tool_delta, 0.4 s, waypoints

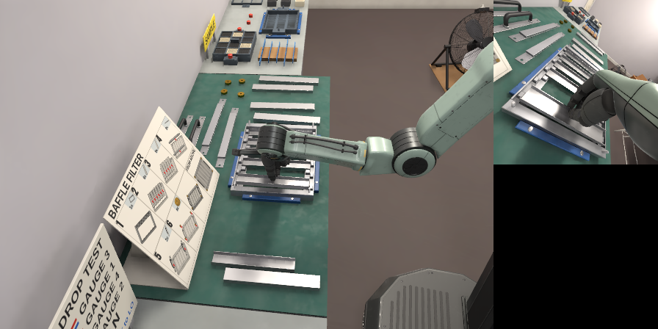R 24 928 964, 0 100 -2, 19 2 98, 0, tips 19 49 148, 31 64 150, 9 66 150, -13 51 67. Base. Camera 976, -4 67 74, 100 6 0

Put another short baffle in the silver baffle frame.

R501500502499498500500t501508497i499496499m499497498r500500500 B500500500
